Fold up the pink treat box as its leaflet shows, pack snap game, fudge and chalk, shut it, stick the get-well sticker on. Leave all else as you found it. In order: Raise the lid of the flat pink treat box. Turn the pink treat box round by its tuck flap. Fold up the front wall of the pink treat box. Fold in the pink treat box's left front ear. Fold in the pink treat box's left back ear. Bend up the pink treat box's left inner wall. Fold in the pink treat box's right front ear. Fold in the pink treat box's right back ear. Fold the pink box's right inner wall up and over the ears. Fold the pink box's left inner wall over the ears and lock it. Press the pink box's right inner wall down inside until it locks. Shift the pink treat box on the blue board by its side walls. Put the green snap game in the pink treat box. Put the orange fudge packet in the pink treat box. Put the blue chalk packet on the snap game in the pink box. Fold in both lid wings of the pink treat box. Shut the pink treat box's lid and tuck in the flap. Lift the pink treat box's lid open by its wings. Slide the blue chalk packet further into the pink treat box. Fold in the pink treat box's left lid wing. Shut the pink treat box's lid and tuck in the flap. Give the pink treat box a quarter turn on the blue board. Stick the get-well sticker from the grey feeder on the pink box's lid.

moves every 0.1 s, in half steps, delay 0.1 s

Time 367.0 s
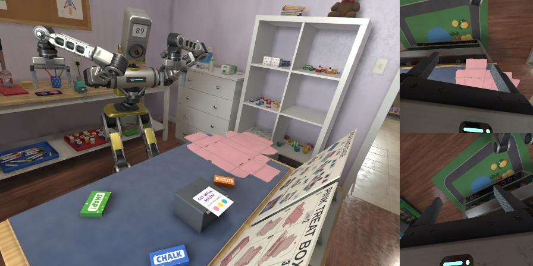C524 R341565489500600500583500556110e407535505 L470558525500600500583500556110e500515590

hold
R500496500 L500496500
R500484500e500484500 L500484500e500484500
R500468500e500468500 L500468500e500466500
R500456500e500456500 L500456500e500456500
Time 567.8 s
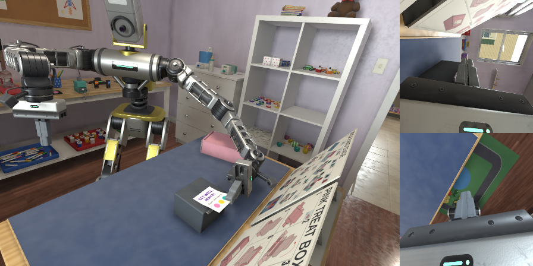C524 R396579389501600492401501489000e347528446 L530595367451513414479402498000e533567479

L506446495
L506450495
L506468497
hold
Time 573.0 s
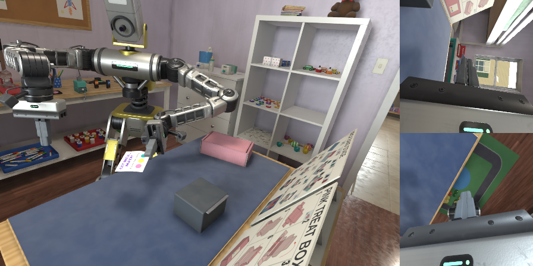C524 R396579389501600492401501489000e347528446 L470580387497513401483402488000e534553471

hold
B500500501
B499500507
B499500516
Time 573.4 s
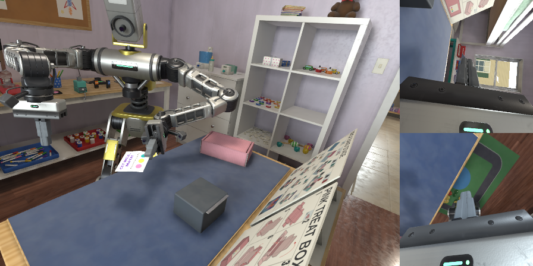C524 R397579389502600492401501489000e347528446 L470580387497513401483402488000e534553471

B498500525
R503500500 L503500500 B497500534
B496500542
B496500550
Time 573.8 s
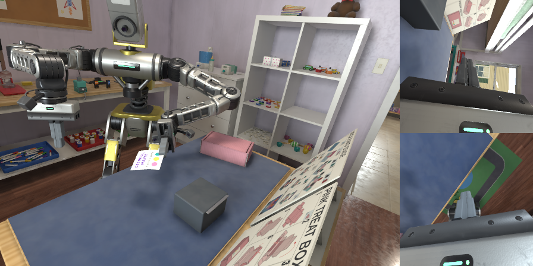C524 R409579388502600492402501480000e353528442 L482580393505513401484402486000e538553480

L501500501 B495500558
R501500499 B495499565
L501500501 B494499570
B494500574
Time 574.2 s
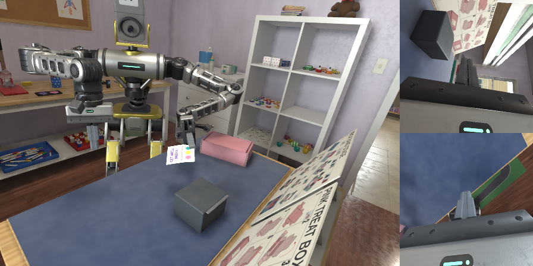C524 R434579391504600493407501463000e368528434 L505580408523513404486402484000e544553503

R501500501 B493500577
B493499580
B493499582
L500500500 B493500583
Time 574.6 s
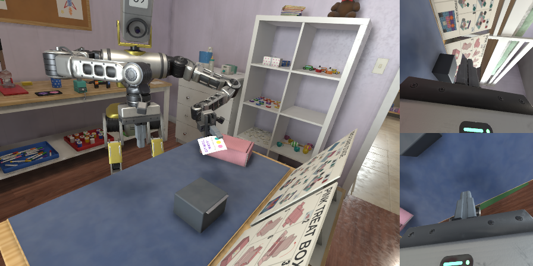C524 R469579403505600494420501440000e397528427 L533580438547513413491402481000e545553544

L501500501500498500500 B493500582
B494499580
B494499577
B494500573
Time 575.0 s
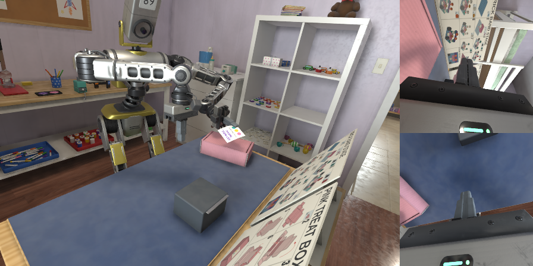C524 R495579419506600495435500424000e416528427 L550580467565513425496402479000e540553569

B494500568
L500500500 B495500563
R499500499 L500500497 B495499556
L500500497 B496500549
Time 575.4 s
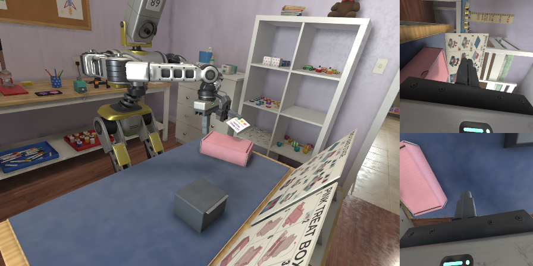C524 R517579441507600496453500412000e441528432 L560581500580513442500402479000e526553600

R499500499 B496500541
B497500533
R499500499 B498500523
L500500497 B499500514
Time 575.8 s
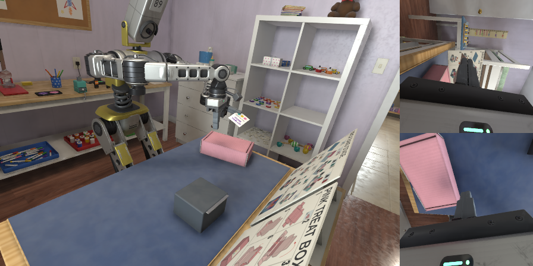C524 R524579452508600497462500408000e449528436 L561580515585513450502402479000e519553610

R500500497 L500502497500502500500
L500500497
R499500499
hold
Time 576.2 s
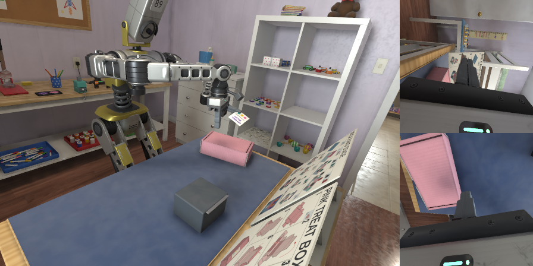C524 R525579453508600497463501407000e451528436 L562580516586513450502402479000e517553613

hold
L479500479500494500500
L457498455500488500500
L448498445500486500500
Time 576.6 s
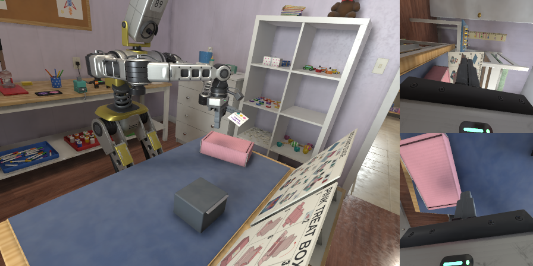C524 R525579453508600497463500407000e451528436 L559580513587513452503402479000e518555611

L449498446500486500500
L449500446500486500500e511534407
L449500446500486500500e505530404
L449498446500486500500
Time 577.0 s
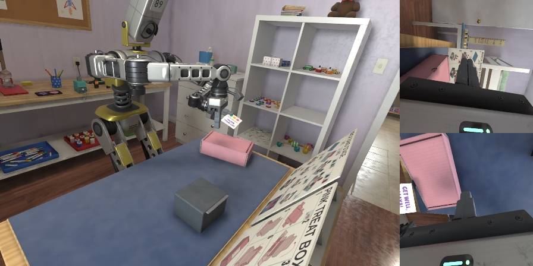C524 R525579453508600497463500407000e451528436 L548580502592513462505402479000e521563593

L448498447500486500500
L449498446500486500500
L453498451500486500500
L471500470
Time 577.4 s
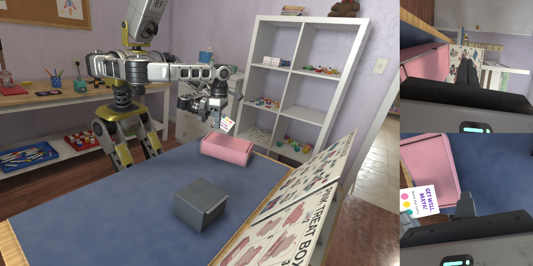C524 R525579453508600497463500407000e451528436 L537580490595513472507402480000e519569572

L489500491
L500500500
hold
R503502503 L501504499
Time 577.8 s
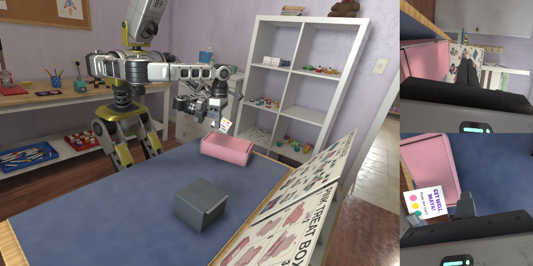C524 R525579453508600497463501407000e451528436 L534580488596513474508402480000e517571565

R518516527500502500500 L509524492
R535534552500504500500 L518546484500502500500e496508498
R545542562499506501500 L522556483
R543542560 L521552484500502500500
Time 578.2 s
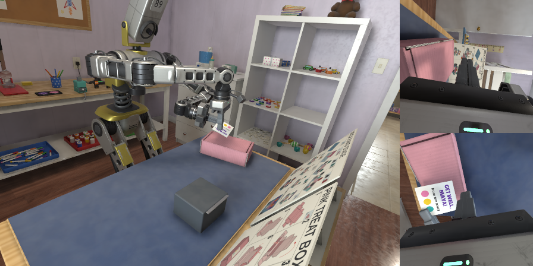C524 R530584460508600497461500408000e455530441 L537586486596513473507402480000e516572565

R535548552499504499500 L512544492
R526556538 L507536502
R515560519 L503530506
R504556507 L503528506
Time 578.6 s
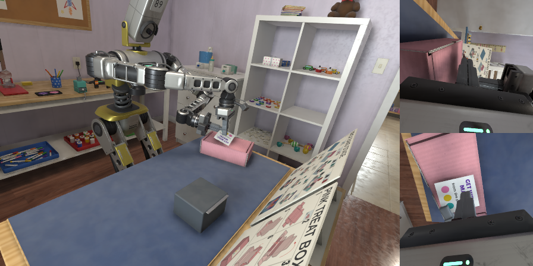C524 R537596470507600496459500409000e463537455 L539596485595513473507402480000e514576565

R500546500 L501516504
R501534499 L501506501
R500520500
hold
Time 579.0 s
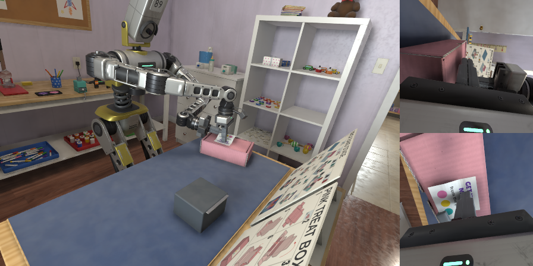C524 R538602470508600496459500409000e463540456 L539598485595513473507402480000e514577566

hold
L500496500
L500492500500500500511
L501492501
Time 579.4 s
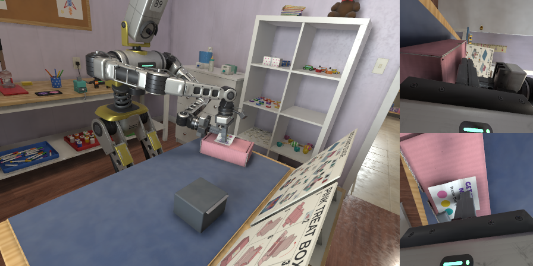C524 R538602470508600496459500409000e463540456 L539598485595513473507402480003e514577566

hold
hold
L497500500
L476498506
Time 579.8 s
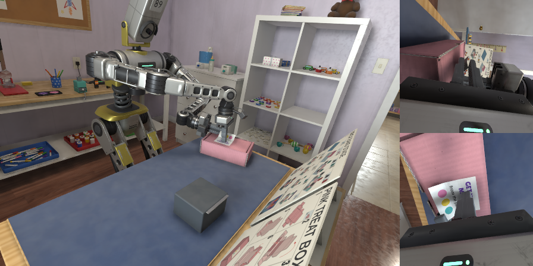C524 R538602470508600496459500409000e463540456 L539597485595513473507402480011e514576566

L453494513e496504496
L440480516
R499512499 L435464518e492510494
R500498500 L427448520e487514488
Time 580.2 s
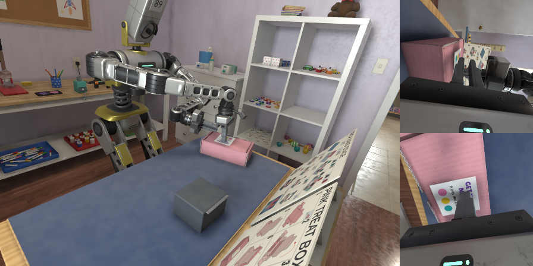C524 R538602470508600496459500409000e463540456 L529593488595513472507402480011e513577565

R503484506500502500510 L427440520e471534491
R508474517500502500508 L453456513e470534497
R513480529500500500540 Le484518501
R512502522500498500540
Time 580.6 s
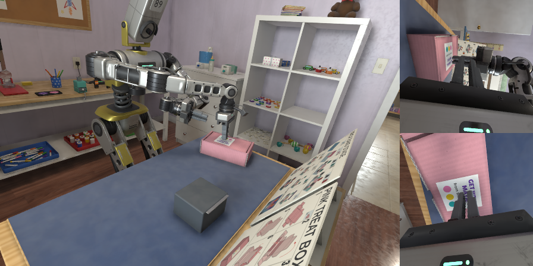C524 R539599474508600496458500409011e465539459 L517584492595513473508402480011e508583564

R504520507500500500540 L501502499500500500500
R499528499500500500514
R500528500
R500518500
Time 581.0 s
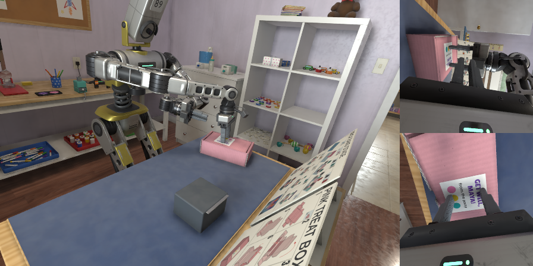C524 R539602475508600496458500409056e465540460 L517584492595513473508402480011e508583564

R500512500
R500480500
R500444500
R499414501
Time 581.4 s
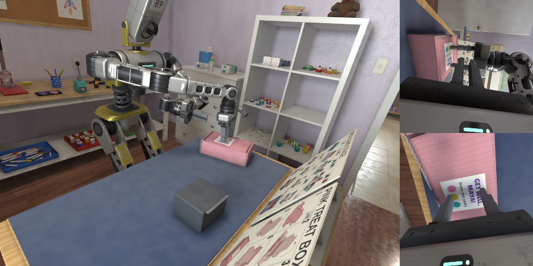C524 R540597475507600496459499409056e465538460 L517584492595513473508402480011e508583564

R494410503
R494412503
R496418501
R497448503
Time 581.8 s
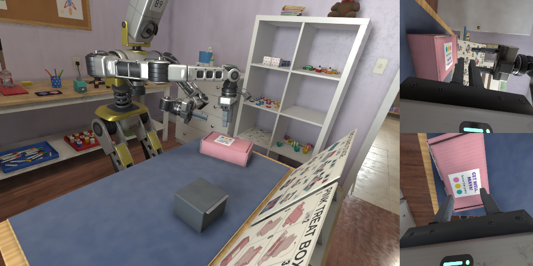C524 R538578475508600496459500409056e464528458 L517584492595513473508402480011e508583564

hold
hold
hold
R500500500
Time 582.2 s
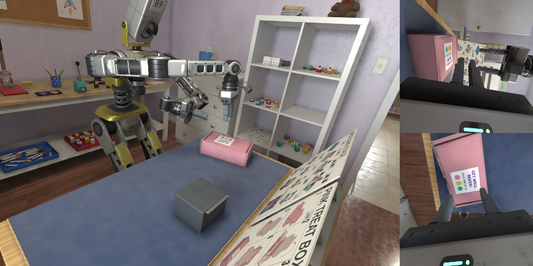C524 R538576475508600496459500409056e464527459 L517584492595513473508402480011e508583564

hold
hold
hold
hold
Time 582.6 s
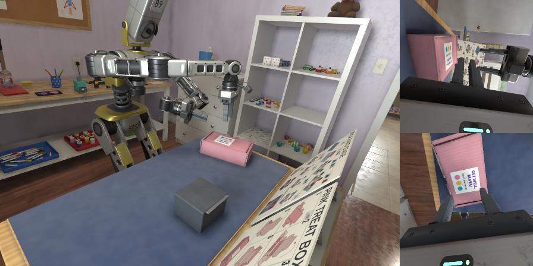C524 R538576475508600496459500409056e464527459 L517584492595513473508402480011e508583564

hold
hold
hold
hold
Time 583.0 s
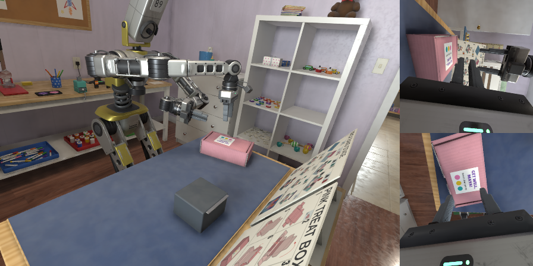C524 R538576475508600496459500409056e464527459 L517584492595513473508402480011e508583564

done
